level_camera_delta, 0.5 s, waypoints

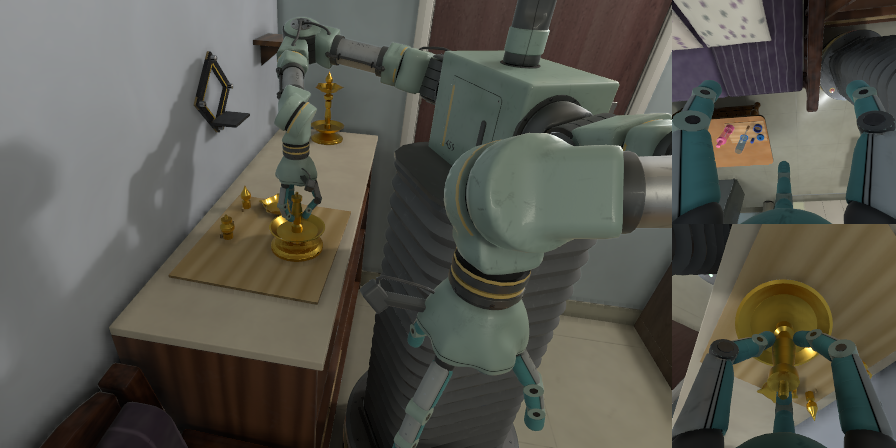R -71 516 865, 1 100 0, -99 1 11, 25, tips 0 -20 147, 18 10 147, -18 11 147. L 134 372 265, 0 100 0, -27 0 96, 142, tips 0 82 147, 71 -41 147, -71 -41 147. Base. Camera 624, 2 53 85, 100 -5 0

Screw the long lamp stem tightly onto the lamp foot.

R500500499500543501492t500531479i463479469m537479469 L500500500500500500500 B500500500
